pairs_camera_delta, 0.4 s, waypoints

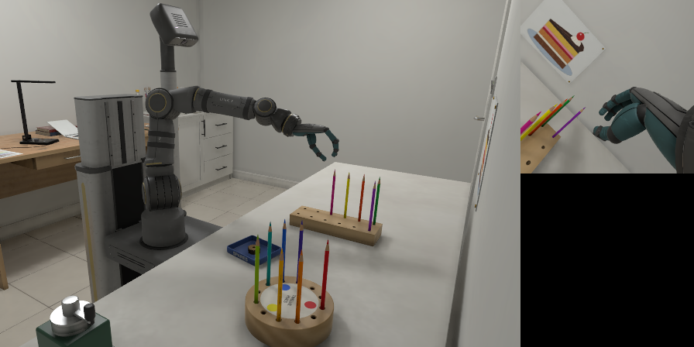R 188 -52 1019, 45 89 3, 78 -38 -50, 19, tips 13 23 104, 21 55 106, 6 55 105. Base. Camera 1252, 3 -96 -28

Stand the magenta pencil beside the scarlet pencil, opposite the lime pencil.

position x=+31 y=+3 z=+73 rotation rx=+0.2 ry=-5.6 rz=+0.8 grip=+1 thumb thumb_x=+0 thumb_y=+0 thumb_z=+0 index index_x=+0 index_y=+0 index_z=+0 middle middle_x=+0 middle_y=+0 middle_z=+0 | base forward=+0 left=+0 turn_left=+0.0
